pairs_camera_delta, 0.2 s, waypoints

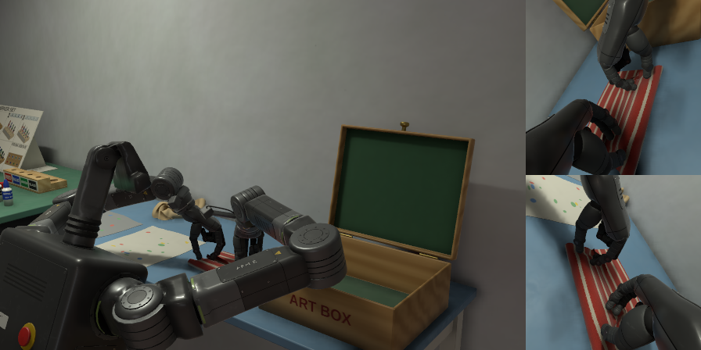R -55 236 1425, -3 98 20, -4 -20 98, 20, tips 15 29 125, 24 65 125, 6 64 126, -10 40 66, -22 39 60. L -154 217 1504, -3 98 20, -99 0 -15, 21, tips 15 -29 125, 23 -65 125, 6 -65 125, -10 -41 66, -21 -39 59. Base. Camera 615, -1 -97 -25

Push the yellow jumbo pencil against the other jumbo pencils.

R: position x=-4 y=+1 z=-6 thumb thumb_x=+0 thumb_y=-1 thumb_z=+0 index index_x=+0 index_y=+0 index_z=+0 middle middle_x=+0 middle_y=+0 middle_z=+0 ring ring_x=+0 ring_y=+0 ring_z=+0 little little_x=+0 little_y=+0 little_z=+0 | L: position x=-5 y=+0 z=-4 rotation rx=-0.1 ry=+0.0 rz=+0.0 thumb thumb_x=+0 thumb_y=+0 thumb_z=+0 index index_x=+0 index_y=+0 index_z=+0 middle middle_x=+0 middle_y=+0 middle_z=+0 ring ring_x=+0 ring_y=+0 ring_z=+0 little little_x=+0 little_y=+0 little_z=+0 | base forward=+0 left=+0 turn_left=+0.0
